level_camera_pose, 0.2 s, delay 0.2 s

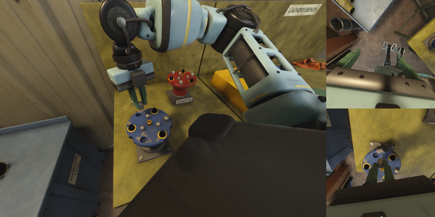R -75 244 264, 8 99 -9, 78 0 63, 18. L -332 54 -175, 0 100 0, 68 0 73, 110. Base. Head -47 46. Camera 438, 0 72 70, 100 0 0
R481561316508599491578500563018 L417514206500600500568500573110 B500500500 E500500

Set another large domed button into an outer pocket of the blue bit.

R485563294508599490578500563000 L417513206
